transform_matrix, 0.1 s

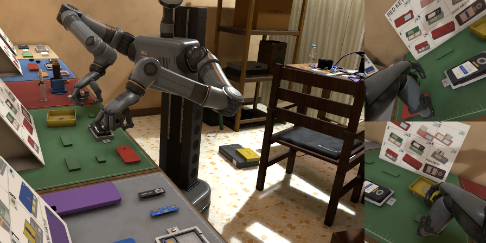R 502 -28 47, 11 32 -94, 88 -47 -6, 23, tips 17 20 107, 26 73 109, 6 44 75, -13 40 66. L 632 248 51, 0 0 -100, -95 30 -1, 30, tips 17 -15 108, 27 -78 109, 6 -44 75, -13 -41 67. Base. Camera 1321 948 450, -79 -51 -34, -56 82 6
right matrix: 0.459 0.881 0.113 0.502 0.822 -0.469 0.323 -0.028 0.338 -0.055 -0.939 0.047; gripper: 0.023; thumb: 0.017 0.020 0.107; index: 0.026 0.073 0.109; middle: 0.006 0.044 0.075; ring: -0.013 0.040 0.066
left matrix: -0.300 -0.954 0.005 0.632 -0.954 0.300 -0.001 0.248 0.000 -0.005 -1.000 0.051; gripper: 0.030; thumb: 0.017 -0.015 0.108; index: 0.027 -0.078 0.109; middle: 0.006 -0.044 0.075; ring: -0.013 -0.041 0.067
base: 0.000 0.000 0.000

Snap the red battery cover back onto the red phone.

right matrix: 0.459 0.881 0.113 0.502 0.822 -0.470 0.323 -0.028 0.338 -0.055 -0.940 0.046; thumb: 0.017 0.019 0.107; index: 0.026 0.074 0.109; middle: 0.006 0.044 0.074
left matrix: -0.308 -0.951 0.013 0.647 -0.951 0.308 0.001 0.290 -0.005 -0.012 -1.000 0.050; thumb: 0.018 -0.014 0.108; index: 0.026 -0.079 0.109; middle: 0.006 -0.044 0.074; ring: -0.013 -0.041 0.066
